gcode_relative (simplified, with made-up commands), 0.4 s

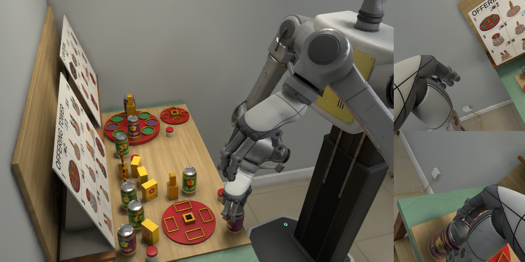R 442 48 96, 0 0 -100, 91 42 0, 45, tips 13 19 134, 26 80 136, 6 80 135, -11 43 66. L 572 240 515, 0 0 -100, -100 0 0, 104, tips 9 10 133, 25 -112 135, 7 -113 135, -11 -113 131. Base. Camera 907 649 948, -37 -72 -59, -90 43 4

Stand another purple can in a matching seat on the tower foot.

T1 G91 G1 X-0.4 Y-5.1 Z25.9 A0.0 B0.0 C0.0 S30.5
T1 M100 (thumb) -0.9 -0.4 -0.1
T1 M100 (ring) 0.0 1.9 -4.7
